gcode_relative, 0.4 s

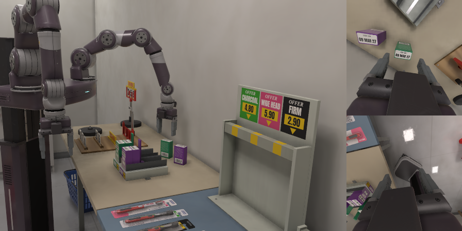R 281 -319 197, 0 1 -100, -74 -67 0, 79. L 463 303 136, 0 0 -100, -96 29 0, 79. Base. Camera 978 -1197 570, -30 93 -21, 95 31 3

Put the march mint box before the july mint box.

T1 G91 G1 X0.1 Y0.3 Z0.1
T2 G91 G1 X1.3 Y1.7 Z-18.3
